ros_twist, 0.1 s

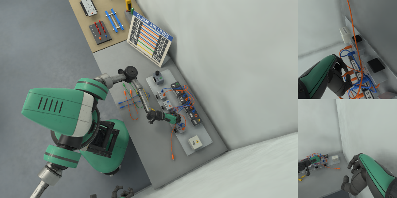R 415 -258 321, 7 70 -71, 98 9 19, 13, tips 17 27 107, 17 67 108, 6 43 74, -10 41 66, -22 39 60. L 617 278 95, 52 76 -40, -82 57 0, 2, tips 18 -34 107, 18 -56 109, 7 -46 62, -10 -44 55, -22 -43 50. Base. Camera 511 -168 1425, -9 35 -93, 96 26 0

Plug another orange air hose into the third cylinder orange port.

right_twist: {linear: {x: 0.000, y: 0.000, z: 0.000}, angular: {x: 0.00, y: 0.00, z: 0.00}}
right_gripper: {position: 0.013}
right_thumb: {thumb_x: 0.000, thumb_y: 0.000, thumb_z: 0.000}
right_index: {index_x: 0.000, index_y: 0.000, index_z: 0.000}
right_middle: {middle_x: 0.000, middle_y: 0.000, middle_z: 0.000}
right_ring: {ring_x: 0.000, ring_y: 0.000, ring_z: 0.000}
right_little: {little_x: 0.000, little_y: 0.000, little_z: 0.000}
left_twist: {linear: {x: 0.000, y: 0.000, z: 0.000}, angular: {x: 0.00, y: 0.00, z: 0.00}}
left_gripper: {position: 0.000}
left_thumb: {thumb_x: 0.000, thumb_y: 0.000, thumb_z: 0.000}
left_index: {index_x: 0.000, index_y: 0.000, index_z: 0.000}
left_middle: {middle_x: 0.000, middle_y: 0.000, middle_z: 0.000}
left_ring: {ring_x: 0.001, ring_y: 0.004, ring_z: 0.014}
left_little: {little_x: -0.004, little_y: 0.011, little_z: 0.002}
cmd_vel: {linear: {x: 0.000, y: 0.000}, angular: {z: 0.00}}
